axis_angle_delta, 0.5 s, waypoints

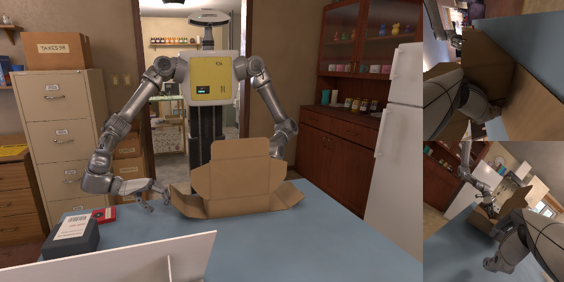R 592 -290 50, 2 52 -86, 3 86 52, 48, tips 13 18 134, 24 83 136, 6 83 135, -12 84 132. L 612 112 22, 78 4 -63, -3 100 2, 0, tips 16 -37 135, 23 -51 135, 7 -52 134, -12 -53 131. Base. Camera 1403 -227 542, -94 16 -31, 18 98 -2

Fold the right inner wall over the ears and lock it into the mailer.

right position: 0.0 5.8 4.8; rotation: 1.00 0.03 -0.01 3.2; thumb: 0.0 -0.1 0.0; index: 0.0 0.0 0.0; middle: 0.0 0.1 0.0; ring: 0.0 0.0 0.0
left position: 0.3 0.3 -1.0; rotation: -0.05 -0.99 0.16 0.7; thumb: 0.2 -1.6 -0.5; index: -0.1 0.6 -0.2; middle: 0.0 0.2 -0.1; ring: 0.0 0.2 -0.1
base: 0.0 0.0 0.0
